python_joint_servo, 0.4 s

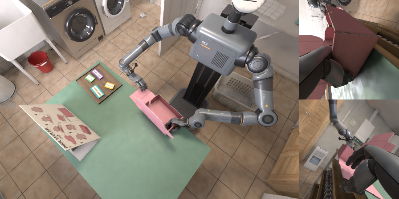R joints -11 47 4 81 128 -87 -100, 369 -331 13, 11 65 -75, 20 72 66, 46, tips 17 16 123, 26 78 125, 6 78 124, -15 78 121. L joints 33 51 -71 110 25 -25 -27, 526 37 29, 65 -4 -76, 11 99 4, 3, tips 13 -40 122, 25 -60 123, 6 -61 124, -14 -61 121. Torso joints 758. Base. Camera 834 98 1124, -33 -26 -91, -61 79 -1
right.servo_j([-0.193, 0.821, 0.065, 1.420, 2.230, -1.525, -1.746])
right.gripper.move(0.046)
right.move_thumb(0.017, 0.016, 0.123)
right.move_index(0.026, 0.078, 0.125)
right.move_middle(0.006, 0.078, 0.124)
right.move_ring(-0.015, 0.078, 0.121)
left.servo_j([0.569, 0.895, -1.235, 1.921, 0.440, -0.443, -0.478])
left.gripper.move(0.003)
left.move_thumb(0.013, -0.040, 0.122)
left.move_index(0.025, -0.060, 0.123)
left.move_middle(0.006, -0.061, 0.124)
left.move_ring(-0.014, -0.061, 0.121)
torso.move(0.758)
base.move(0.000, 0.000, 0.000)

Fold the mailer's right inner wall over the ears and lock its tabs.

right.servo_j([-0.310, 0.948, 0.117, 1.738, 2.252, -1.350, -1.559])
right.move_middle(0.006, 0.078, 0.125)
right.move_ring(-0.016, 0.079, 0.121)
left.servo_j([0.579, 0.883, -1.252, 1.890, 0.464, -0.441, -0.484])
left.gripper.move(0.000)
left.move_thumb(0.021, -0.067, 0.109)
left.move_index(0.024, -0.048, 0.119)
left.move_middle(0.006, -0.053, 0.120)
left.move_ring(-0.014, -0.058, 0.120)
torso.move(0.756)
